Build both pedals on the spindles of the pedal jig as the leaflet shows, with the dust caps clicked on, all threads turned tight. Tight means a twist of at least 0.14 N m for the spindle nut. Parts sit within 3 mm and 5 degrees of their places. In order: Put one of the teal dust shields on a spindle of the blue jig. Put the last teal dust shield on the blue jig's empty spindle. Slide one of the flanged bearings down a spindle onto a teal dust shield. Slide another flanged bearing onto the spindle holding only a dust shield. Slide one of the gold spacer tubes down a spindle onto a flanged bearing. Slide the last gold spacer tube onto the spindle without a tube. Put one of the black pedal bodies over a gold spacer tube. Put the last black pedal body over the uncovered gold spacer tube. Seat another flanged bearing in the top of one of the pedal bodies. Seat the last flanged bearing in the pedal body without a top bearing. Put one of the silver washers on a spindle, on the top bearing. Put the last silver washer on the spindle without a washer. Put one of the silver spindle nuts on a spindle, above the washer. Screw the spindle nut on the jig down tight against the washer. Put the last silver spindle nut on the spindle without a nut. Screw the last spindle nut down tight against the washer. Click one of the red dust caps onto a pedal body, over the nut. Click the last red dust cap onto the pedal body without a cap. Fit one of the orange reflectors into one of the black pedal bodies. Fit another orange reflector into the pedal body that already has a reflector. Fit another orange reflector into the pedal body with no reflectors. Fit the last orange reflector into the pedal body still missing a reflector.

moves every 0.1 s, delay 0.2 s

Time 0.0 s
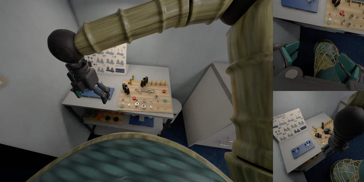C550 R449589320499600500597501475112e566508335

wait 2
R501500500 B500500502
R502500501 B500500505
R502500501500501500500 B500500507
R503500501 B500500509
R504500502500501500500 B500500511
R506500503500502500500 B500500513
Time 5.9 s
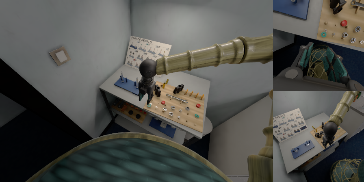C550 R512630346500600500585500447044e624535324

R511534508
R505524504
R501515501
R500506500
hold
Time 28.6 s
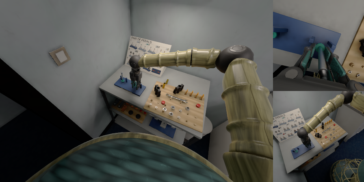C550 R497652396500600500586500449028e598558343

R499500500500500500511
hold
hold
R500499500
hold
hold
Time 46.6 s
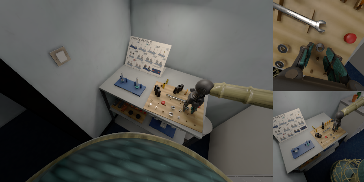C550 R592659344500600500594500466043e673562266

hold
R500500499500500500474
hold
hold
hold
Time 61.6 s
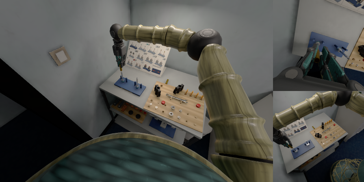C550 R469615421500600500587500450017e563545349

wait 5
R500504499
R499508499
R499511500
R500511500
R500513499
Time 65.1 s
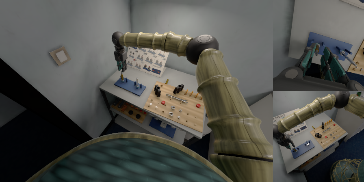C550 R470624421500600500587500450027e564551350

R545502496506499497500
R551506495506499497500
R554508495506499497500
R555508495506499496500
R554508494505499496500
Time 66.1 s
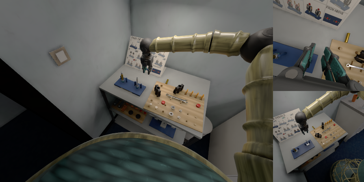C550 R523628415511597522589501454030e607540335

R555507495506498497500e540503475
R554508495506499496500
R550510496506499496500
R544512498506499497500
R533521501504500498500
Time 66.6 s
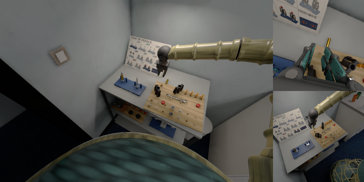C550 R552632412516593534590501456030e628539322

R523531505e509519498
R513537510e501523506
R506537511e496521509
R502527507e495515508
R501515504e498510504
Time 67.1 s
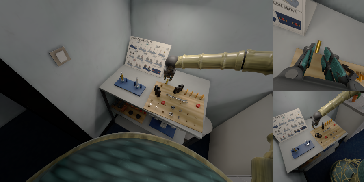C550 R567648415518591538590500456030e636547317

R501506502
hold
hold
hold
R499499500
hold
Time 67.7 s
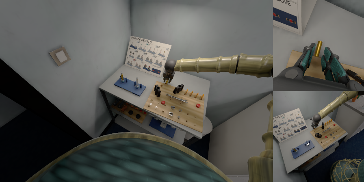C550 R568654416518591538590500456030e635551319

R498499500
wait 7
R500500500
hold
R500500500
R500500500
hold
hold
R501504501
R502508503500501500500
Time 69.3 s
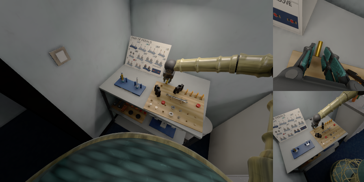C550 R568654416518591538590500456030e635551319

R503513505
R503515506
R502513505
R501508503
R501503501
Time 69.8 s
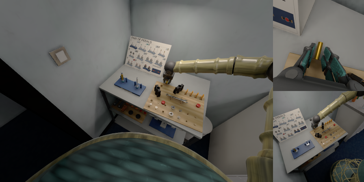C550 R569659419518591538590500456030e634554321

hold
R500500500
hold
R499500500500500500478
hold
hold
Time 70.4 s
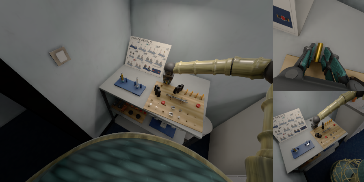C550 R569661419518591538590500456030e634555321

hold
hold
hold
R500495500
R500488501
R500477501
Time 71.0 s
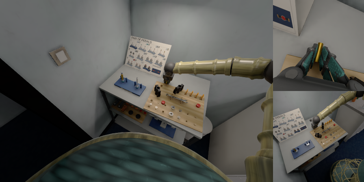C550 R569661419518591538590500456017e634555321

R500468501e504486494
R496465500
R491468498499500500500
R489477497497503503500
R489486497494505508500
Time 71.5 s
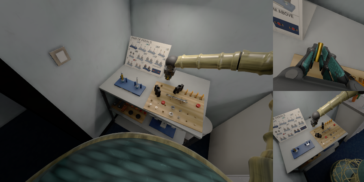C550 R568647420518591538590501456017e635549319

R485490495491508514500
R479488493488511519500
R470484490485513522500
R463481487482515525500
R460481486482516527500
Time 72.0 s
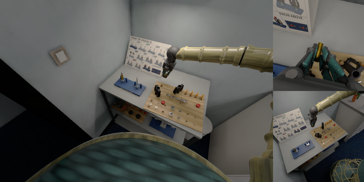C550 R559638417500598521580513442017e635548319

R460481487482516527500
R460480487482516527500
R460479487482516528500
R460479487482516528500
R461480487482516528500
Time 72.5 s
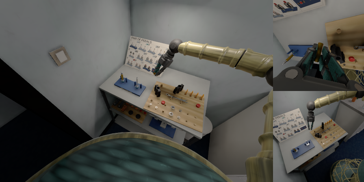C550 R537627410455589496550522416017e637558319

R463481488483515526500
R467483490484514524500
R474487492486512520500
R481492494489510517500
R485495495493507512500
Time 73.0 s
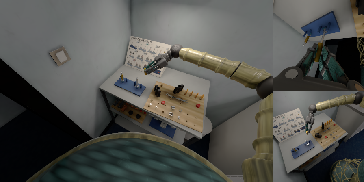C550 R518617404418557491516508402017e640575317

R485499495496504507500
R481505494498502503500
R477511493
R481511494
R488508496
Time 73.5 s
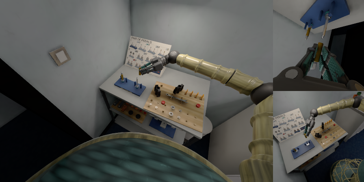C550 R508617401410543494507500400017e641584316

R495504498
hold
hold
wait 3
R501503500500500501500
R503507501501500501500
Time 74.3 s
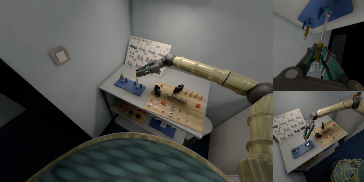C550 R504620399410543494506500400017e639586317

R502510501
R500510500
R499511499
R500510500
R500509500
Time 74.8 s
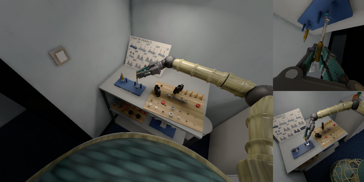C550 R505624400409542495507501400017e639589317

R500508500
R500505500
hold
hold
hold
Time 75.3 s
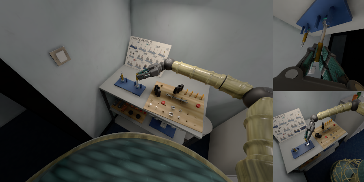C550 R505628400409542494507501400017e639592317

R500504500
R500511500
R500521500
R500527500
R500527500
R500523500
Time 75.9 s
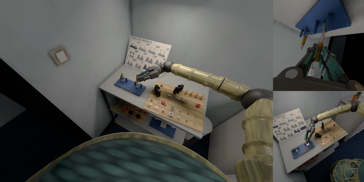C550 R504635400409542494507501400017e638595316

R500516500
R500509500
R500504500
hold
hold
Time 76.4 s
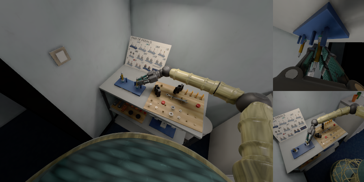C550 R504644400409542494507501400017e637601316

R500501500500500500510
R500501500500500500509
hold
hold
hold
hold
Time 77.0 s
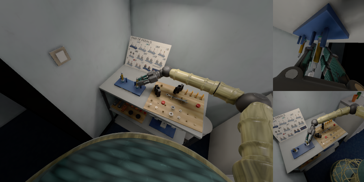C550 R505645400409542495507501400026e636602316

hold
R504496500
R508490500
R515483501e510486495
R521479501500500500540e513485492
R521480499500500499540
R518486496500499496540
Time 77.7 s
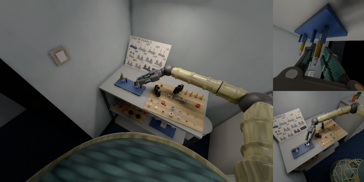C550 R510639400409542495506501400026e641597313

R515492495501499488540
R513496494502498480520
R516499490503497473500e500452506
R521500487504497467500e497453506
R524499486504497465500
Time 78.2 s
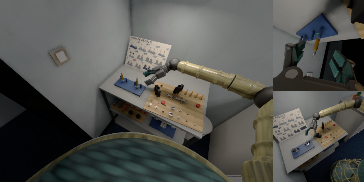C550 R518634398418556494508501400086e644583313

R525499486504497464500
R522499487504497464500
R520499489504497465500
R517500491503498470500
R512502494503498478500
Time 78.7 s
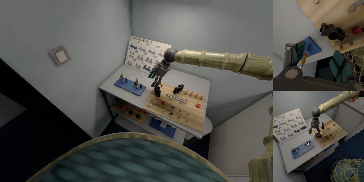C550 R531634390472596497515501401086e635547318

R511507494501499487500
R513513492
R513515493500500498500
R508513496
R502508498
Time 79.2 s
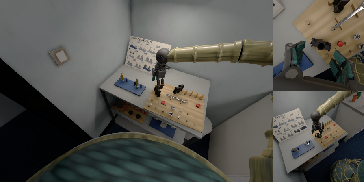C550 R538637386499600500516500401086e631540320

hold
hold
hold
R500500500
hold
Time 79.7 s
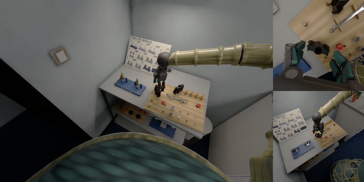C550 R540641385500600500516500401086e631541320

hold
R501503500
R502508501
R501513501
R500515501500501500500
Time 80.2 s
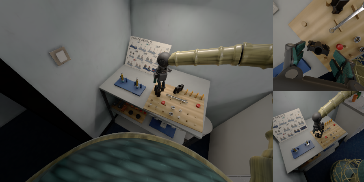C550 R541641385500600500516500401086e631541320

R500513500
R500508499
R500503499
R500501500
hold
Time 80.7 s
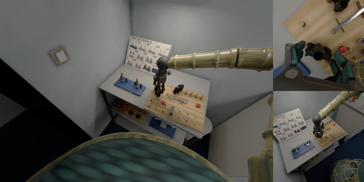C550 R541648385500600500515500401086e631545321

hold
R499500500500500500474
hold
hold
hold
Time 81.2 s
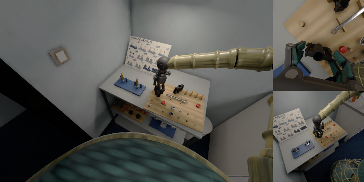C550 R541648385500600500516500401079e631545321

hold
hold
R500494500
R500487500e503497497
R500476500
R500467500
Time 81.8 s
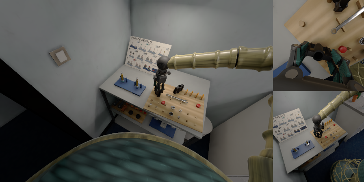C550 R541646385500600500516500401071e631544321

R499456500
R497452500
R492456503
R487464506499499500500
R484476507499496500500
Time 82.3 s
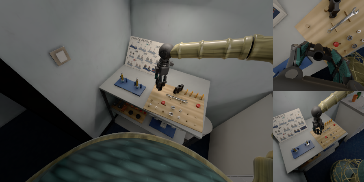C550 R540625385500600500516500401071e632535317

R483484508500494500500
R477490510500490500500
R469490513501486500500
R460491517501485500500
R454491520500485500500
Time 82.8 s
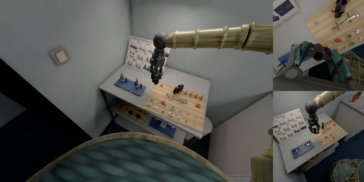C550 R530615390500600500528500404071e625530321

R452491520500484500500
R452491520500484500500
R453491520501484501500
R453492520501484501500
R453492520501484500500
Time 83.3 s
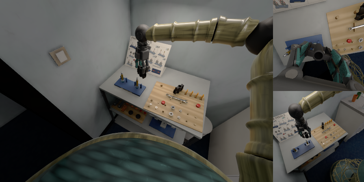C550 R505610401500600499556499417071e604531334

R452491520501484500500
R454491518500485500500
R459492517500486501500
R469495514501488501500
R478496510501491500500
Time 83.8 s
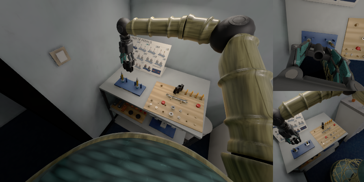C550 R479605412500600499578499437071e579534343

R485498506501493500500
R489502504501494500500
R490509504
R490516504
R493517503
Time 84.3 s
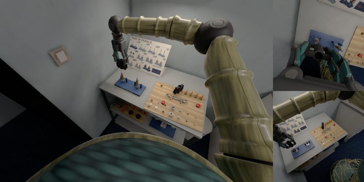C550 R469605417500600500586500450071e566537346

R497512501
R500505500
hold
R500500499
hold
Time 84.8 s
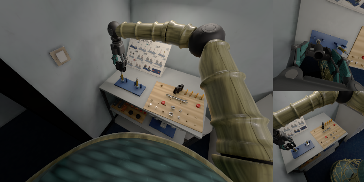C550 R467611418500600500586500450071e562541348

hold
hold
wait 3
R500505500
R500512500
R500518500
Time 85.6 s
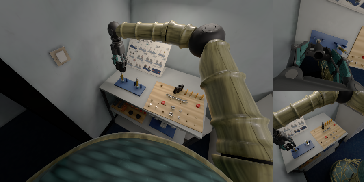C550 R467611418500600500586500450071e563541348

R500521500
R500518499
R500514499
R500518499
R499524499
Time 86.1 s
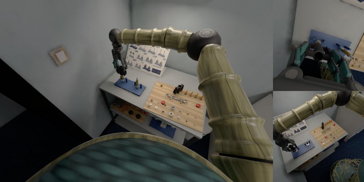C550 R467621418500600500586500450071e563546349

R499523500
R500519500
R500515499
R500513500
R500511501
